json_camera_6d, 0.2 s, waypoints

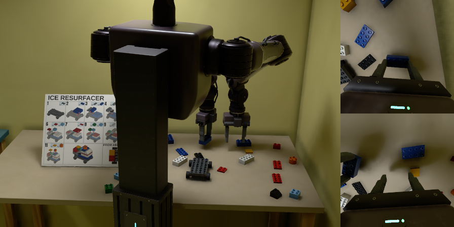R 284 114 1902, -1 93 36, 100 1 1, 61. L 158 99 1939, 0 93 37, 52 -31 79, 57. Base. Camera 852, 0 -93 -36
{"right": {"position": [0.284, 0.114, 1.902], "rotation": [-0.004, -0.357, 0.934, 1.000, 0.009, 0.008], "gripper": 0.061}, "left": {"position": [0.158, 0.099, 1.939], "rotation": [-0.854, -0.196, 0.483, 0.521, -0.312, 0.794], "gripper": 0.057}, "base": [0.000, 0.000, 0.000]}

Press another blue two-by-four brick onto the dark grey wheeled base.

{"right": {"position": [0.315, 0.102, 1.937], "rotation": [-0.030, -0.363, 0.931, 1.000, -0.005, 0.030], "gripper": 0.061}, "left": {"position": [0.153, 0.111, 1.889], "rotation": [-0.900, -0.165, 0.404, 0.436, -0.328, 0.838], "gripper": 0.044}, "base": [0.000, 0.000, 0.000]}
